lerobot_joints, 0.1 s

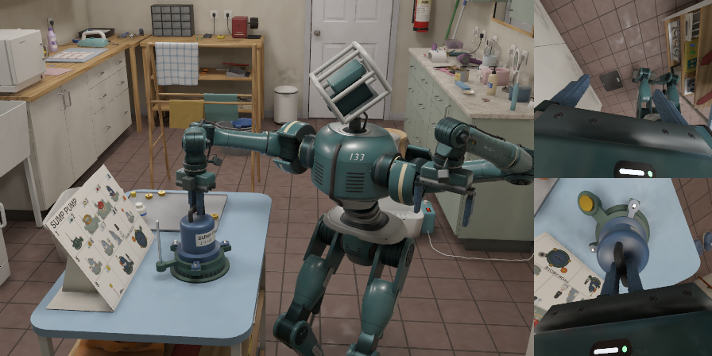R joints 104 51 -86 93 -82 102 36, 488 -269 197, 4 0 -100, -12 99 0, 14. L joints 168 70 -135 102 119 -115 29, 332 402 319, -1 0 -100, 0 -100 0, 110. Torso joints 324. Base. Camera 1560 783 924, -74 -55 -39, -59 80 0
{"right_j1.pos": 103.7, "right_j2.pos": 50.6, "right_j3.pos": -86.3, "right_j4.pos": 92.8, "right_j5.pos": -81.8, "right_j6.pos": 102.0, "right_j7.pos": 36.4, "right_grip.pos": 12, "left_j1.pos": 168.1, "left_j2.pos": 70.2, "left_j3.pos": -135.1, "left_j4.pos": 102.4, "left_j5.pos": 118.6, "left_j6.pos": -115.0, "left_j7.pos": 28.8, "left_grip.pos": 100, "t1.pos": 324.4, "forward.pos": 0.0, "left.pos": 0.0, "turn_left.pos": 0.0}

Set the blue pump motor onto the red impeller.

{"right_j1.pos": 103.4, "right_j2.pos": 50.8, "right_j3.pos": -85.7, "right_j4.pos": 93.2, "right_j5.pos": -82.0, "right_j6.pos": 102.3, "right_j7.pos": 36.7, "right_grip.pos": 0, "left_j1.pos": 168.1, "left_j2.pos": 70.4, "left_j3.pos": -135.2, "left_j4.pos": 102.6, "left_j5.pos": 118.6, "left_j6.pos": -115.0, "left_j7.pos": 28.8, "left_grip.pos": 100, "t1.pos": 325.1, "forward.pos": 0.0, "left.pos": 0.0, "turn_left.pos": 0.0}
